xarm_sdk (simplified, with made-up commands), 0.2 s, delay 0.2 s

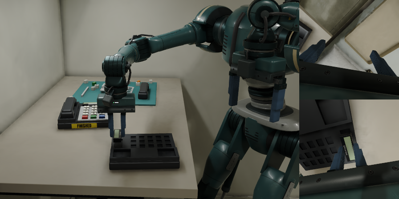R 549 -71 67, -1 0 -100, 88 -48 -1, 23. L 397 310 237, 0 0 -100, 0 100 0, 110. Base. Camera 980 802 497, -50 -80 -32, -85 53 1
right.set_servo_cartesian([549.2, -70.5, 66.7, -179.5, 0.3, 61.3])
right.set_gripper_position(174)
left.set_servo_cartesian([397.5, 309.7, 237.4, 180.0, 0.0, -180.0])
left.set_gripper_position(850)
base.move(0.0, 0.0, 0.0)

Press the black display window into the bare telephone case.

right.set_servo_cartesian([550.8, -64.6, 60.3, -179.5, 0.0, 61.2])
right.set_gripper_position(0)
left.set_servo_cartesian([397.4, 309.3, 237.6, 180.0, 0.0, -180.0])
